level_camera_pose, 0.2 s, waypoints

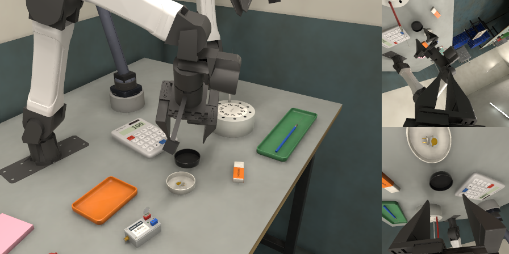R -14 421 662, -2 88 47, -99 -7 9, 75. L 110 174 787, -28 54 -79, 54 -59 -60, 16. Camera 1286, 0 51 86, 100 1 0
R496605415498588547401493509075 L528544447472554421554441440016

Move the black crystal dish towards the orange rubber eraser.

R496610416497589546401492508075
